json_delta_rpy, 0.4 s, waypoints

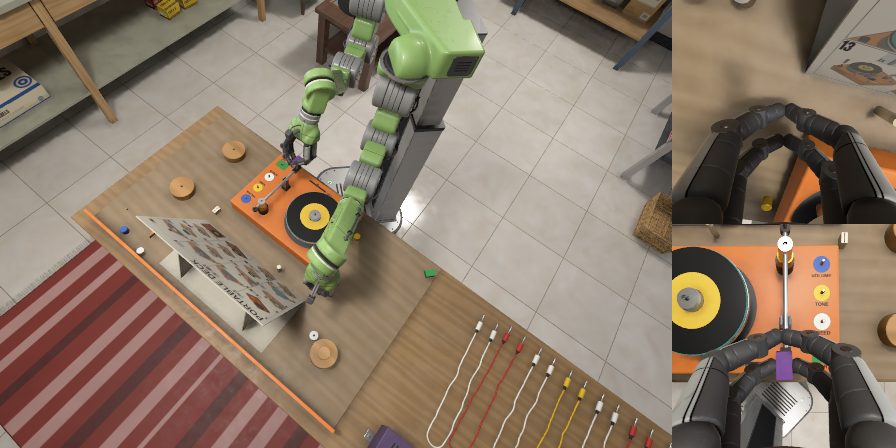R 372 264 178, 30 30 -91, 71 -71 0, 0, tips 18 -8 142, 18 4 141, -18 14 145, -18 -14 145. L 332 638 75, 0 0 -100, 83 -55 0, 0, tips 18 7 146, 18 -6 146, -18 -6 146, -18 7 146. Base. Camera 427 918 1114, -15 -41 -90, -99 14 10

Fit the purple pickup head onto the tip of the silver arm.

{"right": {"position": {"x": 0.0, "y": 0.4, "z": -0.1}, "grip": 0.09, "thumb": {"thumb_x": 0.0, "thumb_y": -9.0, "thumb_z": 3.2}, "index": {"index_x": 0.0, "index_y": 11.1, "index_z": 4.0}, "middle": {"middle_x": 0.0, "middle_y": -1.1, "middle_z": 0.0}, "ring": {"ring_x": 0.0, "ring_y": 0.9, "ring_z": 0.0}}, "left": {"position": {"x": 0.1, "y": 0.2, "z": -0.2}, "thumb": {"thumb_x": 0.0, "thumb_y": -2.8, "thumb_z": -1.3}, "index": {"index_x": 0.0, "index_y": 3.8, "index_z": -1.7}, "middle": {"middle_x": 0.0, "middle_y": 2.9, "middle_z": -1.6}, "ring": {"ring_x": 0.0, "ring_y": -3.5, "ring_z": -1.9}}, "base": {"forward": -4.9, "left": 6.1, "turn_left": -1.5}}
